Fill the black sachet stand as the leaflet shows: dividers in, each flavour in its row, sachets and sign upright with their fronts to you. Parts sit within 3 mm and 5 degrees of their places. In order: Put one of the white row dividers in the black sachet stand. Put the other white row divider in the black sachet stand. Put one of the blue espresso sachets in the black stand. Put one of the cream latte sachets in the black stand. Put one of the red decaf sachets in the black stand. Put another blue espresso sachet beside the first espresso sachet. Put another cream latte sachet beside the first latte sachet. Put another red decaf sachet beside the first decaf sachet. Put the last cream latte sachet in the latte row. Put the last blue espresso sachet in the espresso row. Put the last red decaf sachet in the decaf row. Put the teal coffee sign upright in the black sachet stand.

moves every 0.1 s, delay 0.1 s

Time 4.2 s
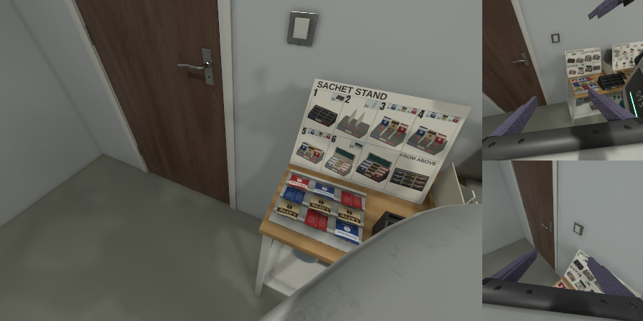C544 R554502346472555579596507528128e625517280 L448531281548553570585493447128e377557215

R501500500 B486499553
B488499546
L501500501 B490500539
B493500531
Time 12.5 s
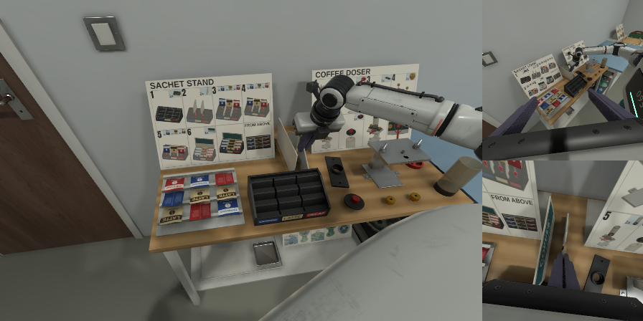C545 R552625394495594534599500514003e606555316 L448531281548553570585493447128e377557215

R500473500
R500463500
R500457500
R498456497
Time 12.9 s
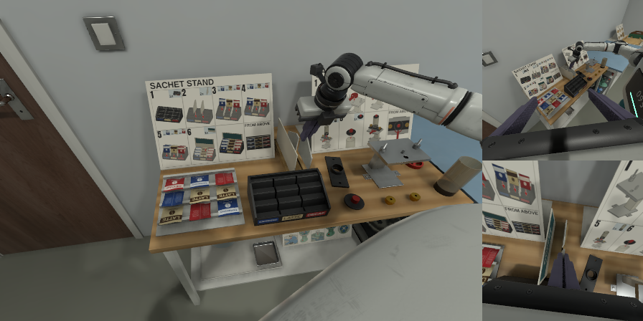C545 R552611394495594534599500514003e607552316 L448531281548553570585493447128e377557215

R495460493
R490468486
R483477478
R478488469
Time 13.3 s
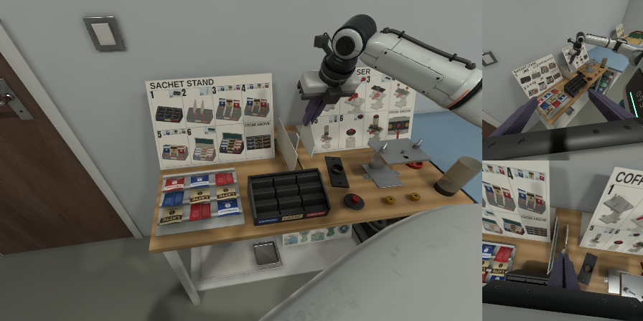C545 R549595389495594534599500514003e606550317 L448531281548553570585493447128e377557215

R474496462
R472502458
R471506458
R472510460
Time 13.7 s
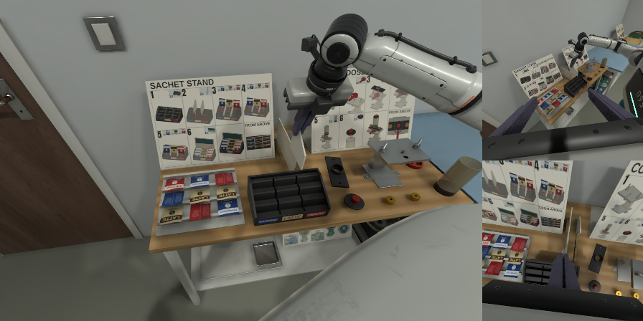C544 R537593373495594535599500514003e606550318 L448531281548553570585493447128e377557215

R474512463
R480514471
R486516480
R492513489
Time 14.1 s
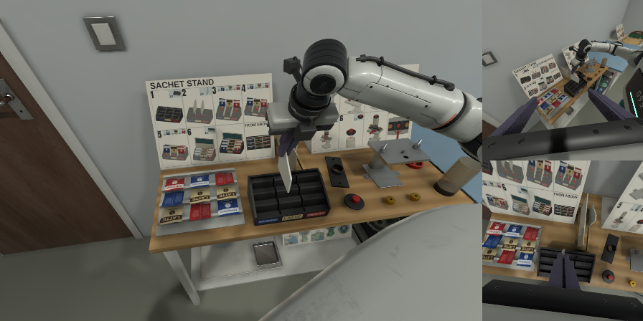C544 R527598358495594534599500514003e602554321 L448531281548553570585493447128e377557215

R497509496
hold
hold
hold
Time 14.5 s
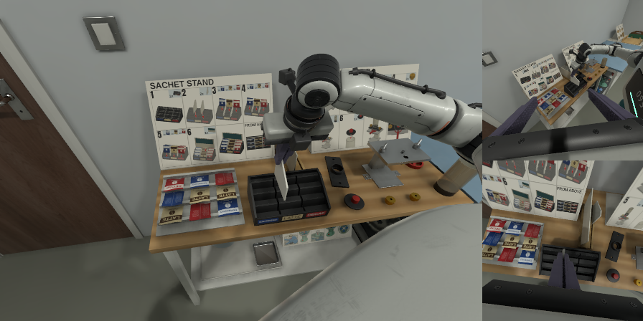C545 R525602356495594534599500514003e601556321 L448531281548553570585493447128e377557215

R500500500
R500501500
R500503500
R500504500
R499505499
R499505499500500501500
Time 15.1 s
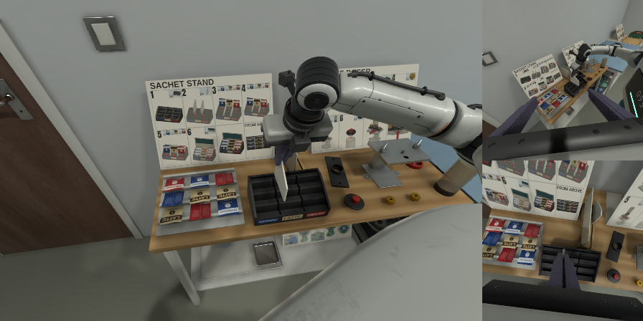C545 R525603356495594534599500514003e601556321 L448531281548553570585493447128e377557215

R499505499
R500505500
R500505500
R500505500
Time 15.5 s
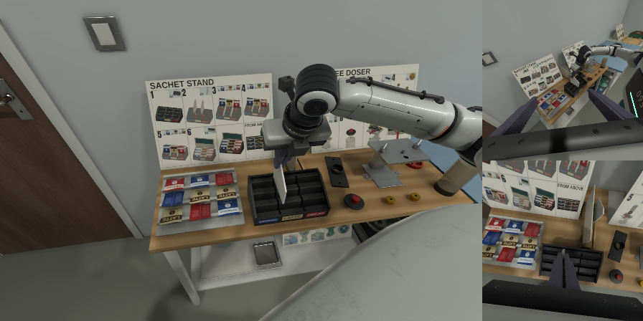C545 R525605356494594534599501514003e601557320 L448531281548553570585493447128e377557215

R500506500
R500506500
R500505500
R500505500
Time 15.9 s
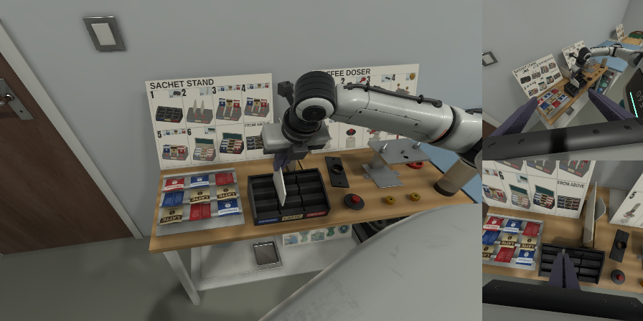C545 R525608356494594534599501514003e602557320 L448531281548553570585493447128e377557215

R500505500
R500505500
R500505500
R500505500
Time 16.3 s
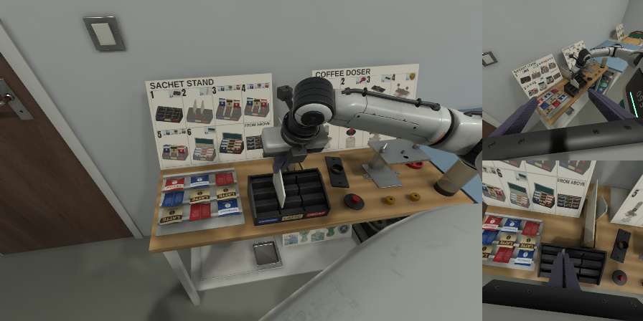C545 R525610356494594534599501514003e602558319 L448531281548553570585493447128e377557215

R500505501
R500506501
R500506500
R500505500
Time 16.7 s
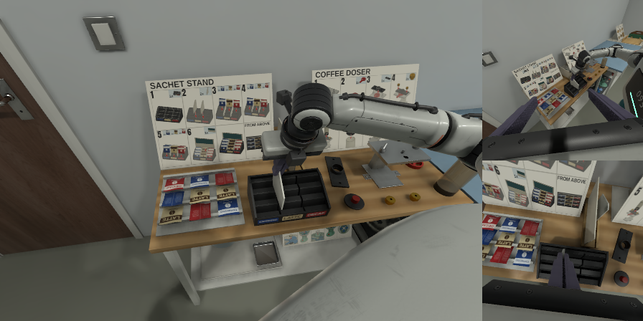C545 R525613356494594534599501514003e602558319 L448531281548553570585493447128e377557215

R500505500
R500505500
R500505501
R500505501
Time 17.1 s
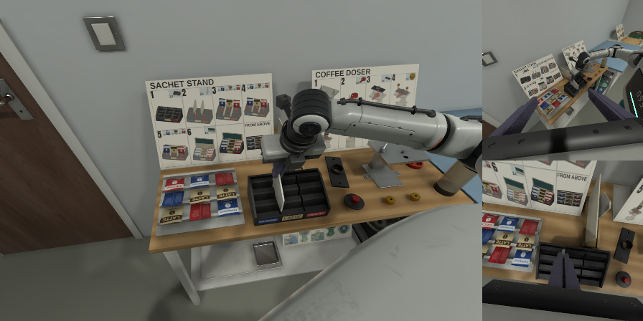C545 R525615356494594534599501514003e602559319 L448531281548553570585493447128e377557215

R500506500
R500506500
R500505500
R500505500
